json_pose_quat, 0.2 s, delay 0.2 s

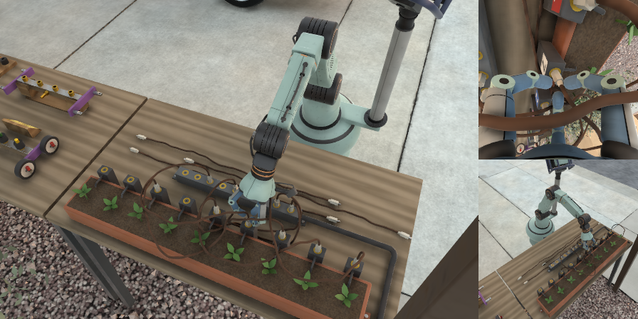R 591 -15 980, 36 -9 -93, 90 -23 37, 20, tips 0 -18 132, 15 9 132, -15 9 132. Base. Camera 1103 230 1908, -57 -30 -77, -42 90 -3
{"arm": {"position": [0.591, -0.015, 0.980], "rotation": [0.148, 0.774, 0.605, 0.116], "gripper": 0.020, "thumb": [0.000, -0.018, 0.132], "index": [0.015, 0.009, 0.132], "middle": [-0.015, 0.009, 0.132]}, "base": [0.000, 0.000, 0.000]}

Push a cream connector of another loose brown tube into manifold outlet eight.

{"arm": {"position": [0.584, -0.013, 0.984], "rotation": [0.147, 0.774, 0.605, 0.115], "gripper": 0.022, "thumb": [0.000, -0.019, 0.133], "index": [0.017, 0.010, 0.132], "middle": [-0.017, 0.010, 0.132]}}
